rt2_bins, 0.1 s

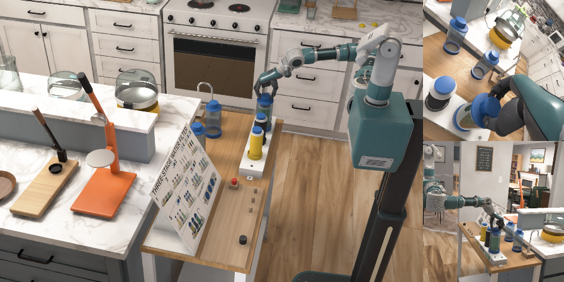R 409 -445 1078, 0 0 -100, 100 -8 0, 34, tips 14 22 124, 24 71 125, 6 71 125, -10 42 56, -22 42 51. Base. Camera 415 1377 2185, 10 -79 -60, -99 -14 2

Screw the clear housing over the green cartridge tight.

0 128 128 128 128 128 93 204 128 128 128 128 128 128 128 128 128 128 128 128 128 128 128 128 128 128
